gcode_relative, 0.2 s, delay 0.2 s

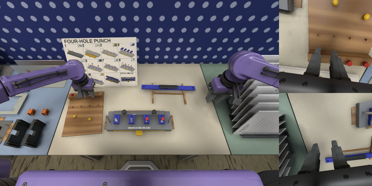R 410 -324 217, 0 0 -100, 0 100 0, 29. L 510 277 91, 0 0 -100, 0 100 0, 23. Base. Head 0 57. Camera 120 0 718, 54 0 -84, 0 -100 0

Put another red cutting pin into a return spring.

T1 G91 G1 X0.0 Y0.0 Z0.0 A0.0 B0.0 C0.0 S30.0
T2 G91 G1 X7.6 Y18.7 Z-2.0
